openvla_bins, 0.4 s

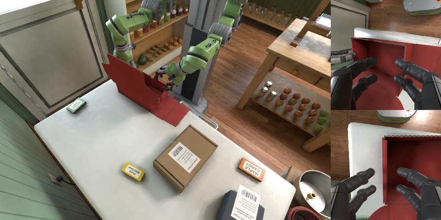R -210 -196 920, -5 59 81, 83 48 -30, 40, tips 18 -28 147, 18 29 147, -18 28 147, -18 -28 146. L -12 -137 839, -51 21 83, 65 73 22, 33, tips 18 24 147, 18 -24 147, -18 -24 146, -18 24 147. Base. Camera 1623, 5 -59 -81

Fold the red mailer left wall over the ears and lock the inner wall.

129 136 139 128 128 128 81 128 128 128 128 128 128 128 128 128 128 128 128 204 184 105 141 111 140 66 128 128 128 128 128 128 128 128 128 128 128 128 128 128 128
